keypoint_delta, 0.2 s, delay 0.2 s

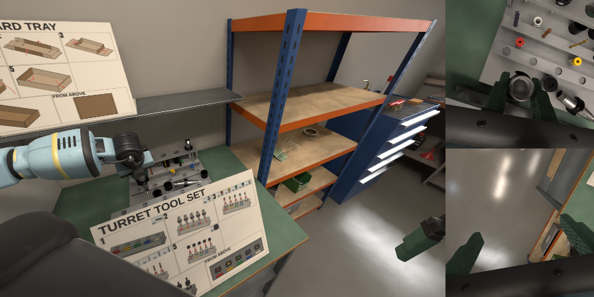R 360 300 85, -1 100 0, -87 -1 50, 110. L -327 453 448, -24 90 35, 82 0 57, 29. Base. Camera 603, 0 58 81, 100 0 0

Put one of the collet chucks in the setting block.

R500500500 L506468509543514452582514511 B500500500
